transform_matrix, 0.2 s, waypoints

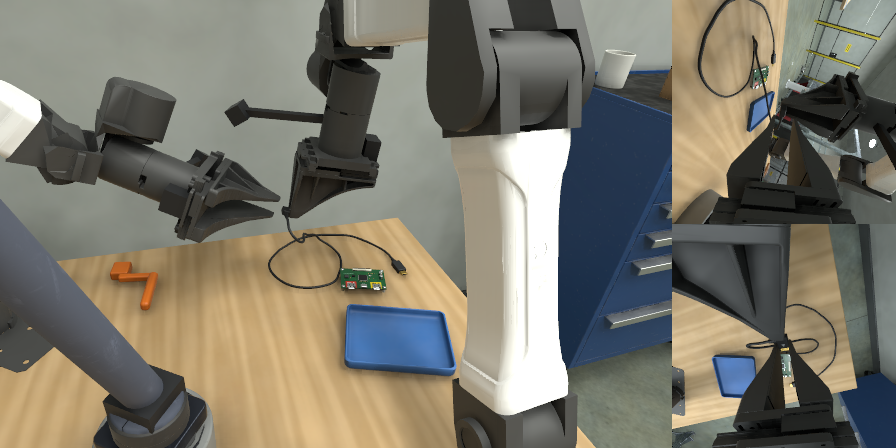R 308 4 113, -8 12 -99, 87 49 -1, 13. L 292 34 119, 25 -90 -35, 17 -31 93, 23. Camera -188 -212 421, 81 25 -52, 33 -94 6
right matrix: -0.488 0.869 -0.083 0.308 0.861 0.495 0.120 0.004 0.145 -0.013 -0.989 0.113; gripper: 0.013
left matrix: 0.952 0.171 0.253 0.292 0.296 -0.312 -0.903 0.034 -0.075 0.934 -0.348 0.119; gripper: 0.023

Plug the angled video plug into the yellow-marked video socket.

right matrix: -0.489 0.867 -0.093 0.308 0.857 0.498 0.134 0.004 0.163 -0.014 -0.987 0.113; gripper: 0.003
